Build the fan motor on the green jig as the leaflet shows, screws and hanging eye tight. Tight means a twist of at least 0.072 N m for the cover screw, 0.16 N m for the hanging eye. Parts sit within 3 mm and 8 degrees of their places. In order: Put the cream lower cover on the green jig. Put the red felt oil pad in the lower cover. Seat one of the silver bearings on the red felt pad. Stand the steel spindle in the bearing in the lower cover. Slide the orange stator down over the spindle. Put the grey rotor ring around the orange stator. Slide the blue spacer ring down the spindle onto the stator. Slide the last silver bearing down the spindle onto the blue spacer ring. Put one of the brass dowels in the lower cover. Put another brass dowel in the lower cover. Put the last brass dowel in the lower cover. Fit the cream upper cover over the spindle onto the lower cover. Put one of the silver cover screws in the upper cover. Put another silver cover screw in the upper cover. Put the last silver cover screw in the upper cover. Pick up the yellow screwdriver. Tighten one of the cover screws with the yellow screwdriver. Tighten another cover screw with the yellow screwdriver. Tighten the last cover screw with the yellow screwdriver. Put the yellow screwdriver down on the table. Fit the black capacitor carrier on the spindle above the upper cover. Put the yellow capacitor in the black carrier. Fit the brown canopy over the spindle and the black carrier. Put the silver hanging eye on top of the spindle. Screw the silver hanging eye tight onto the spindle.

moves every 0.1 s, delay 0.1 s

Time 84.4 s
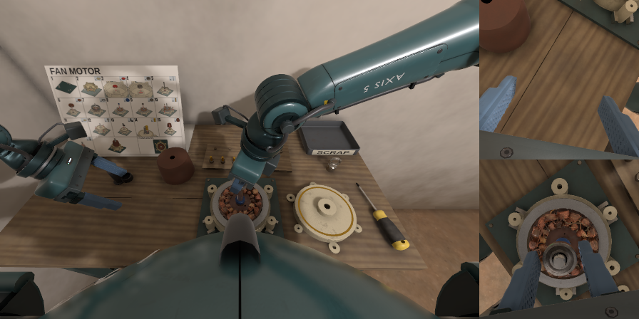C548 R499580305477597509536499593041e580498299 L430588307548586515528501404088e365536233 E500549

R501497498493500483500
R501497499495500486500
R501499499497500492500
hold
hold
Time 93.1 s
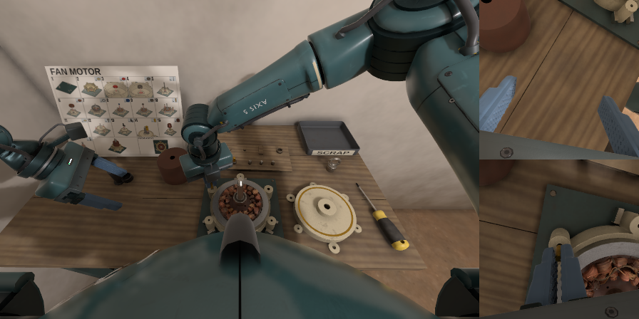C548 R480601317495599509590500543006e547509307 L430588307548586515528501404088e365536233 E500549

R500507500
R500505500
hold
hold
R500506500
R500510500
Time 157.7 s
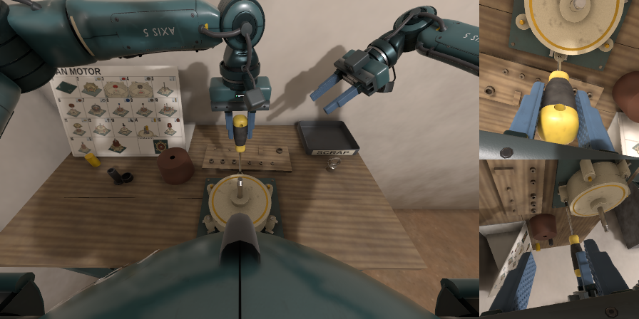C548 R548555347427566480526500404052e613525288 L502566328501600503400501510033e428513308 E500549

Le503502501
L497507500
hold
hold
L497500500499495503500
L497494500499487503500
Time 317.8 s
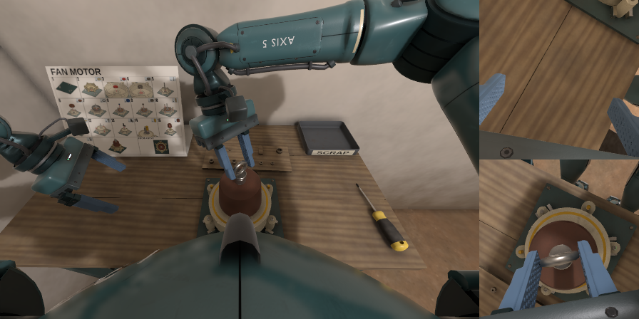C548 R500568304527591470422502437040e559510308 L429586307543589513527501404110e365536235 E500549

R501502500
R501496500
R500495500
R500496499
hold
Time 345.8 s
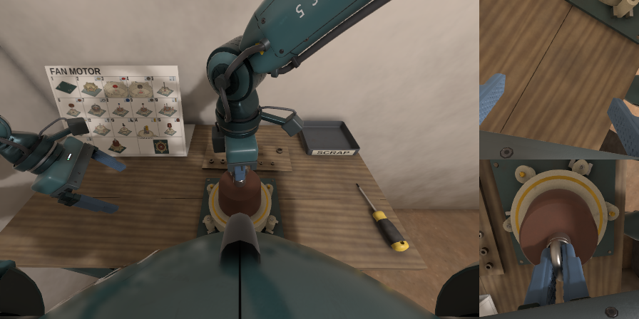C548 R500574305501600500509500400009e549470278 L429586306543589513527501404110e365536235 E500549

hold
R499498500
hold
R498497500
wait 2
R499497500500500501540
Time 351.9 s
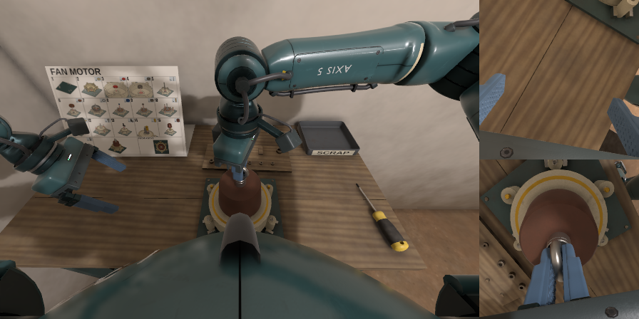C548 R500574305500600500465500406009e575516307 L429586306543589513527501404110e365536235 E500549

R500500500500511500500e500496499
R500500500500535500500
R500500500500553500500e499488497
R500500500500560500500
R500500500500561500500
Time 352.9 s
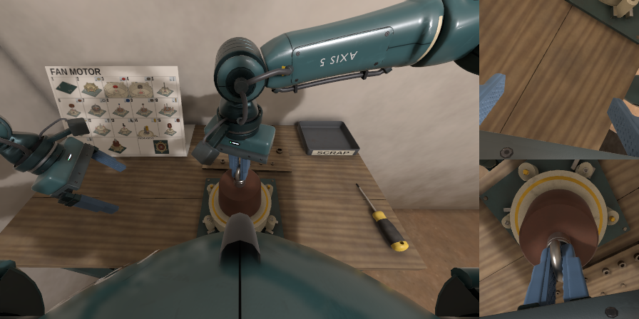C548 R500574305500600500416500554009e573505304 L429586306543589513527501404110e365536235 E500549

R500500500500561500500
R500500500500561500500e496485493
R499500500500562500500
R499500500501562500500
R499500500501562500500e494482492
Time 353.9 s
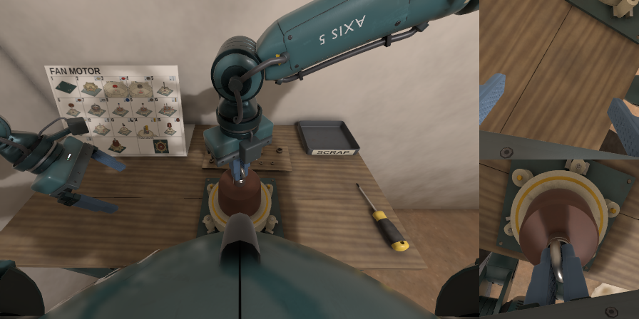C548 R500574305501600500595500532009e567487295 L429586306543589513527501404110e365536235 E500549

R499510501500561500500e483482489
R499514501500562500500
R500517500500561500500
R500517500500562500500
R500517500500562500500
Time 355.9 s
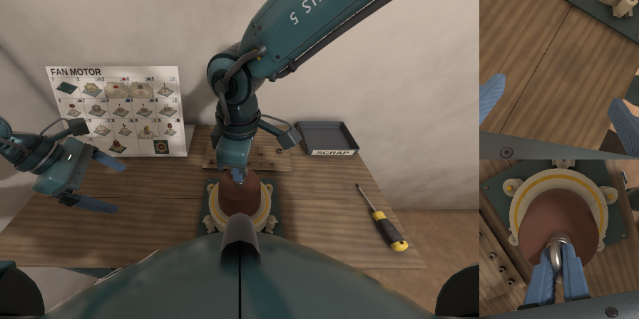C548 R500575305501600500477500403017e547470278 L429586307543589513527501404110e365536235 E500549

R500497499
R501496499
hold
hold
R500500500
R500498499
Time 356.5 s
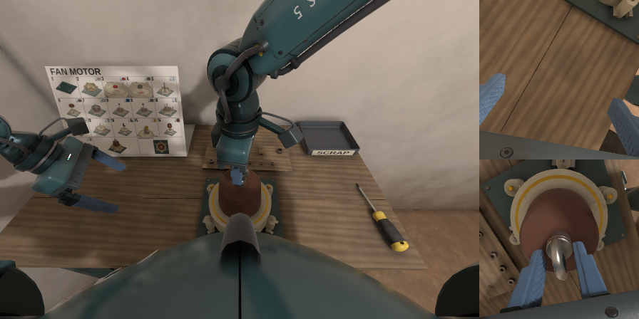C548 R500574305500600500478500403030e548470277 L429586306543589513527501404110e365536235 E500549

R500490500
R500480500
R501467500
R506460501499499500500
R520466502499496500500
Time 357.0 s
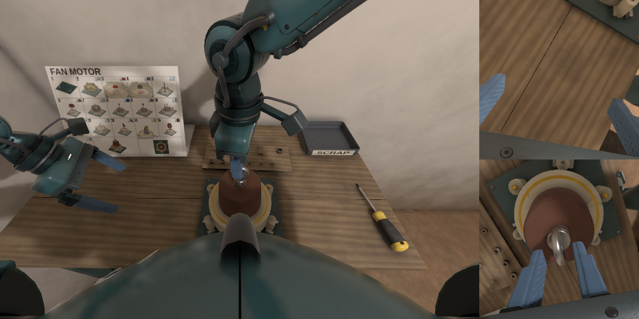C548 R500564305500600501478501402030e554466272 L429586306543589513527501404110e365536235 E500549

R535477503500493500500
R550488503500491500500e551502493
R558494504500489500500e568515501
R562498505500488500500e578529506
R563499505500488499500e580541505
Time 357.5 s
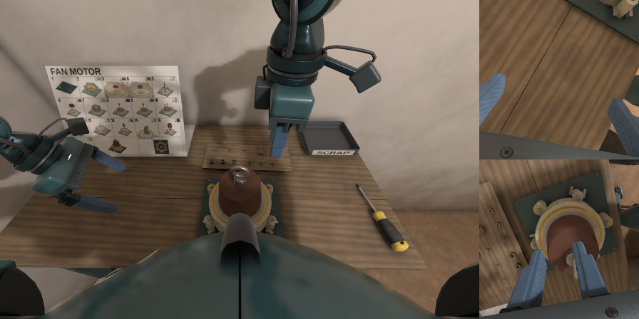C548 R523554307499600500493500400030e585471270 L429586306543589513527501404110e365536235 E500549

R563498505500488499500e576550500
R562498505500488499500e567552492
R560498505500489499500e555550486
R556498504499490499500e543545483
R543498503499492499500e529534486
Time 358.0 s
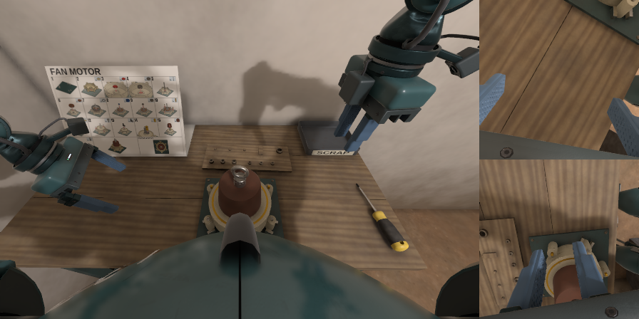C548 R554552309499600500515500401030e618496265 L429586306543589513527501404110e365536235 E500549

R529499502500495499500e517522490
R514500502500497499500
hold
hold
R500500500
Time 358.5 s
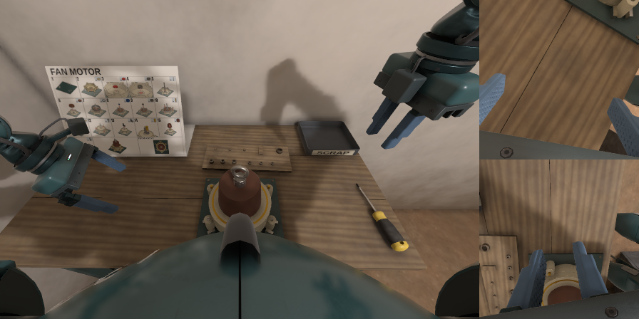C548 R565552310500600500522500402030e622502262 L429586306543589513527501404110e365536235 E500549

hold
hold
hold
hold
hold
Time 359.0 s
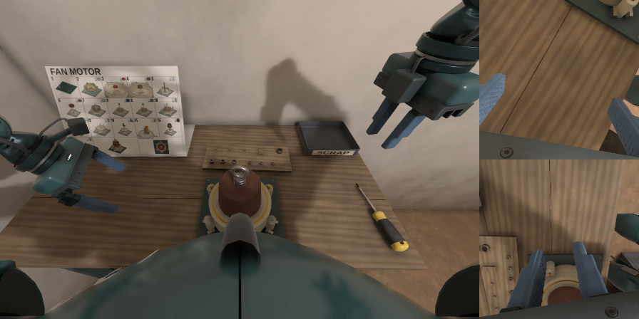C548 R565552310500600500522500402030e622502262 L429586306543589513527501404110e365536235 E500549

hold
hold
hold
hold
hold
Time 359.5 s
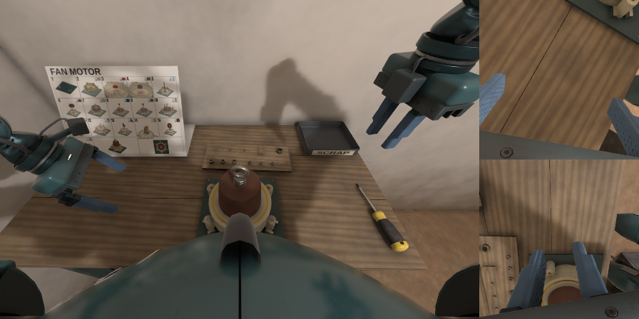C548 R565552310500600500522500402030e622502262 L429586306543589513527501404110e365536235 E500549

done
